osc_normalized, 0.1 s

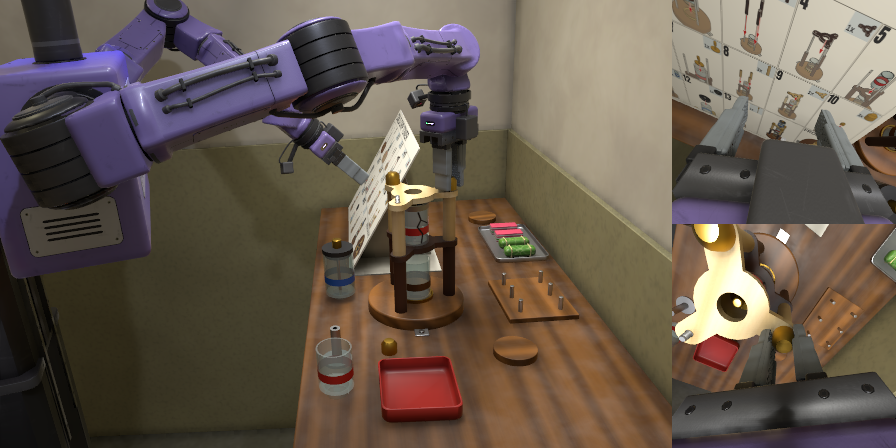R 623 -41 240, 0 0 -100, 92 40 0, 23. L 556 270 187, 71 -4 -71, -5 -100 0, 80. Camera 173 -906 541, 25 90 -36, 95 -29 -7

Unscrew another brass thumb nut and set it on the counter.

[0.000, 0.000, 0.000, 0.002, -0.002, 0.344, 0.74, 0.000, 0.000, 0.000, 0.000, 0.000, 0.000, -0.70]
